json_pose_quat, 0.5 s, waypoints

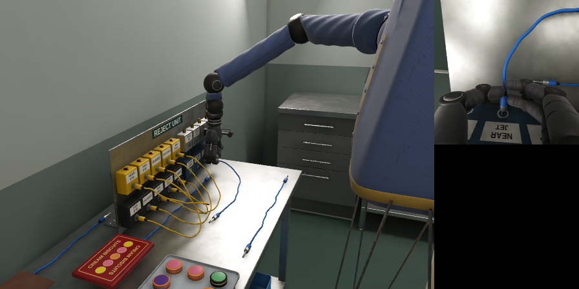R 764 -452 46, 2 0 -100, -3 100 -1, 2, tips 0 -16 158, 15 6 160, -15 12 160. Base. Camera 149 938 689, 37 -86 -35, -92 -39 -2
{"arm": {"position": [0.764, -0.452, 0.046], "rotation": [0.010, -0.015, 1.000, -0.002], "gripper": 0.002, "thumb": [0.000, -0.016, 0.158], "index": [0.015, 0.006, 0.160], "middle": [-0.015, 0.012, 0.160]}, "base": [0.000, 0.000, 0.000]}

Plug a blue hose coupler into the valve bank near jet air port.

{"arm": {"position": [0.776, -0.451, 0.048], "rotation": [0.014, -0.015, 1.000, -0.001], "gripper": 0.000, "thumb": [0.000, -0.008, 0.155], "index": [0.015, 0.000, 0.157], "middle": [-0.015, 0.006, 0.157]}}
